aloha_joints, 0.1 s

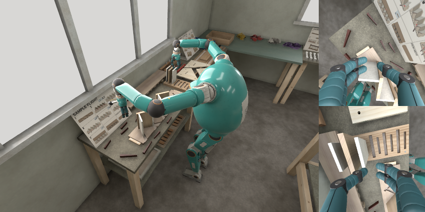R joints 80 76 -58 100 93 -93 -129, 483 -313 220, 0 0 -100, -99 14 0, 18, tips 0 -18 146, 12 17 147, -12 17 146. L joints 77 91 -59 88 -81 92 -20, 466 474 252, -1 1 -100, 80 -60 -1, 22, tips 0 20 145, 12 -19 146, -12 -19 146. Torso joints 464. Base. Camera -186 1093 1064, 39 -65 -65, -86 -51 -1
[1.348, 1.588, -1.025, 1.532, -1.419, 1.612, -0.345, 0.17, 0.000, 0.020, 0.145, 0.012, -0.019, 0.146, -0.012, -0.019, 0.146, 1.402, 1.321, -1.017, 1.741, 1.627, -1.616, -2.256, 0.15, 0.000, -0.018, 0.146, 0.012, 0.017, 0.147, -0.012, 0.017, 0.146, 0.464, 0.000, 0.000, 0.000]

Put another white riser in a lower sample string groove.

[1.349, 1.587, -1.025, 1.531, -1.419, 1.613, -0.346, 0.18, 0.000, 0.020, 0.145, 0.012, -0.019, 0.146, -0.012, -0.019, 0.146, 1.389, 1.337, -1.014, 1.670, 1.617, -1.614, -2.406, 0.15, 0.000, -0.019, 0.146, 0.012, 0.018, 0.147, -0.012, 0.018, 0.146, 0.464, 0.000, 0.000, 0.000]
